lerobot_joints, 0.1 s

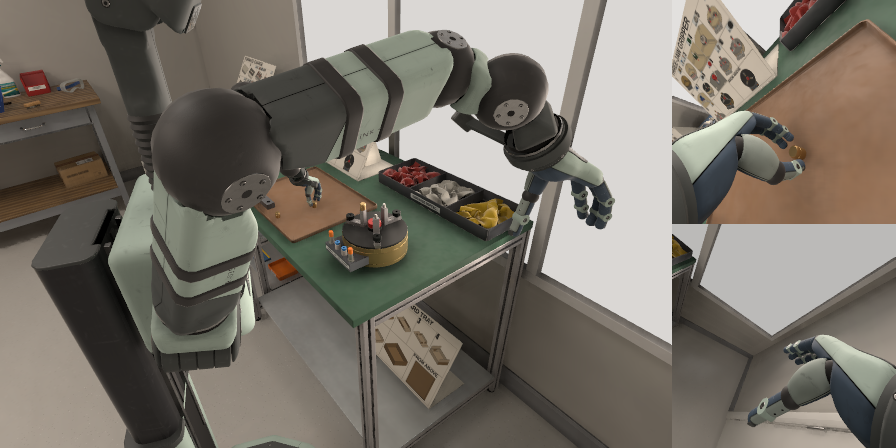R joints 168 24 26 92 45 -35 -29, 525 -248 458, 0 0 -100, 100 0 0, 81, tips 13 -10 103, 18 89 104, 3 89 105, -11 90 102. L joints 135 59 -34 86 -3 11 -17, 352 663 30, 0 0 -100, -64 -76 0, 27, tips 13 -20 104, 20 -59 105, 5 -59 105, -9 -34 55. Torso joints 798. Base. Camera 181 -625 762, 16 83 -54, 97 -23 -7
{"right_j1.pos": 168.1, "right_j2.pos": 24.1, "right_j3.pos": 26.0, "right_j4.pos": 91.9, "right_j5.pos": 44.6, "right_j6.pos": -35.4, "right_j7.pos": -29.1, "right_grip.pos": 100, "right_thumb_x.pos": 12.5, "right_thumb_y.pos": -10.3, "right_thumb_z.pos": 103.3, "right_index_x.pos": 17.7, "right_index_y.pos": 89.0, "right_index_z.pos": 104.3, "right_middle_x.pos": 3.3, "right_middle_y.pos": 89.5, "right_middle_z.pos": 105.3, "right_ring_x.pos": -10.5, "right_ring_y.pos": 89.9, "right_ring_z.pos": 102.2, "left_j1.pos": 135.2, "left_j2.pos": 59.4, "left_j3.pos": -33.5, "left_j4.pos": 86.3, "left_j5.pos": -3.2, "left_j6.pos": 10.6, "left_j7.pos": -16.7, "left_grip.pos": 34, "left_thumb_x.pos": 12.9, "left_thumb_y.pos": -19.6, "left_thumb_z.pos": 104.1, "left_index_x.pos": 20.4, "left_index_y.pos": -59.4, "left_index_z.pos": 105.3, "left_middle_x.pos": 5.0, "left_middle_y.pos": -59.5, "left_middle_z.pos": 105.3, "left_ring_x.pos": -8.9, "left_ring_y.pos": -33.9, "left_ring_z.pos": 55.2, "t1.pos": 797.9, "forward.pos": 0.0, "left.pos": 0.0, "turn_left.pos": 0.0}

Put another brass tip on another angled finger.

{"right_j1.pos": 168.1, "right_j2.pos": 24.2, "right_j3.pos": 26.0, "right_j4.pos": 91.9, "right_j5.pos": 44.6, "right_j6.pos": -35.5, "right_j7.pos": -29.1, "right_grip.pos": 100, "right_thumb_x.pos": 12.5, "right_thumb_y.pos": -10.2, "right_thumb_z.pos": 103.3, "right_index_x.pos": 17.8, "right_index_y.pos": 89.0, "right_index_z.pos": 104.3, "right_middle_x.pos": 3.3, "right_middle_y.pos": 89.5, "right_middle_z.pos": 105.3, "right_ring_x.pos": -10.6, "right_ring_y.pos": 89.9, "right_ring_z.pos": 102.2, "left_j1.pos": 133.1, "left_j2.pos": 60.4, "left_j3.pos": -31.5, "left_j4.pos": 85.4, "left_j5.pos": -3.2, "left_j6.pos": 11.1, "left_j7.pos": -17.0, "left_grip.pos": 34, "left_thumb_x.pos": 13.1, "left_thumb_y.pos": -19.4, "left_thumb_z.pos": 104.0, "left_index_x.pos": 20.3, "left_index_y.pos": -59.6, "left_index_z.pos": 105.3, "left_middle_x.pos": 4.9, "left_middle_y.pos": -59.7, "left_middle_z.pos": 105.3, "left_ring_x.pos": -8.9, "left_ring_y.pos": -33.9, "left_ring_z.pos": 55.3, "t1.pos": 797.9, "forward.pos": -0.1, "left.pos": 0.1, "turn_left.pos": 0.0}
